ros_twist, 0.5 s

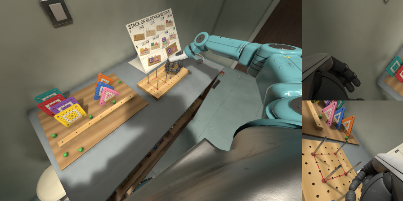R 556 -452 76, 8 8 -99, 71 69 11, 0, tips 18 37 106, 19 53 108, 7 44 66. L 549 301 382, 0 0 -100, -100 0 0, 23, tips 15 -28 124, 24 -65 125, 6 -65 125. Base. Head -33 52. Camera 151 -41 525, 51 -34 -79, -55 -83 0

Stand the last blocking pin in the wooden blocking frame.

right_twist: {linear: {x: 0.000, y: 0.001, z: -0.003}, angular: {x: 0.02, y: -0.01, z: 0.00}}
right_gripper: {position: 0.001}
right_thumb: {thumb_x: -0.001, thumb_y: -0.012, thumb_z: 0.003}
right_index: {index_x: -0.001, index_y: 0.012, index_z: 0.003}
right_middle: {middle_x: 0.000, middle_y: 0.000, middle_z: 0.000}
left_twist: {linear: {x: 0.000, y: 0.000, z: 0.000}, angular: {x: 0.00, y: 0.00, z: 0.00}}
left_gripper: {position: 0.023}
left_thumb: {thumb_x: 0.000, thumb_y: 0.000, thumb_z: 0.000}
left_index: {index_x: 0.000, index_y: 0.000, index_z: 0.000}
left_middle: {middle_x: 0.000, middle_y: 0.000, middle_z: 0.000}
cmd_vel: {linear: {x: 0.000, y: 0.000}, angular: {z: 0.000}}
head: {pan: 0.00, tilt: 0.00}
